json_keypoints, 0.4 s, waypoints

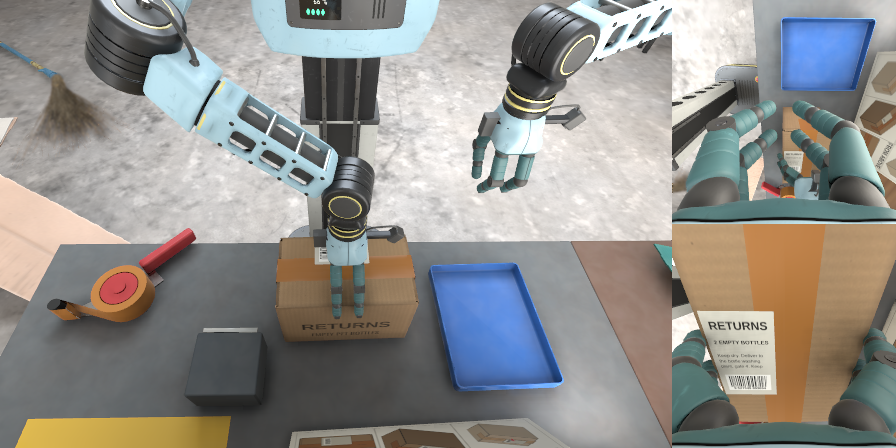R 421 2 147, 0 0 -100, 100 4 0, 112, tips 18 -82 121, 19 83 120, -19 84 120, -19 -82 121. L 343 238 310, 0 1 -100, 100 3 1, 16, tips 19 16 131, 19 -16 131, -19 -16 131, -19 16 131. Base. Camera 769 -23 739, -61 1 -79, 1 100 1
{"right": {"points": [420.9, 1.7, 267.3, 355.1, -0.4, 147.3, 486.7, 4.4, 147.3], "thumb": [18.3, -82.3, 120.7], "index": [18.6, 83.5, 120.2], "middle": [-18.6, 83.8, 120.1], "ring": [-18.6, -82.4, 120.7]}, "left": {"points": [342.2, 236.9, 430.4, 360.9, 238.9, 310.5, 324.6, 237.8, 310.3], "thumb": [18.8, 16.3, 131.0], "index": [18.6, -16.2, 131.3], "middle": [-18.6, -15.7, 131.4], "ring": [-18.6, 15.7, 131.3]}, "base": [0.0, 0.0, 0.000]}

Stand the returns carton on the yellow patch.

{"right": {"points": [419.9, 2.5, 298.4, 354.2, 0.4, 178.3, 485.8, 5.3, 178.4], "thumb": [18.3, -78.2, 123.0], "index": [18.6, 75.5, 125.2], "middle": [-18.6, 78.4, 123.6], "ring": [-18.6, -75.1, 124.8]}, "left": {"points": [342.9, 236.6, 430.1, 361.7, 238.8, 310.2, 325.2, 237.7, 310.1], "index": [18.6, -16.5, 131.2], "middle": [-18.6, -15.6, 131.4], "ring": [-18.6, 15.7, 131.5]}, "base": [0.2, 0.1, 0.000]}
